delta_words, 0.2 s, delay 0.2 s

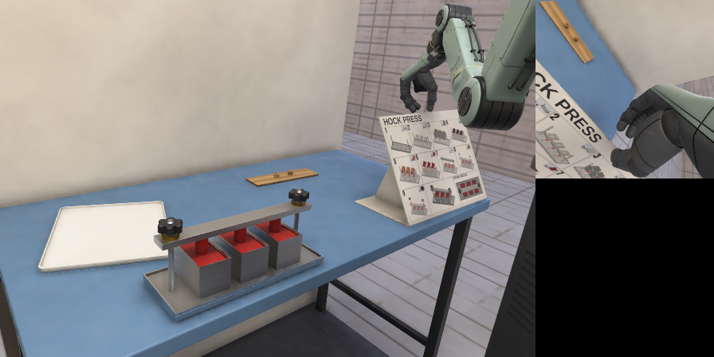R 474 164 1203, 39 91 11, -58 15 80, 29, tips 20 32 148, 30 80 150, 8 80 149, -13 48 80. Base. Camera 448, 2 33 94, 100 -6 0

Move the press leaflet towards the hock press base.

R right 10 down 30 near 13 tipaway 0 open 1t500500500i500500500m500500500
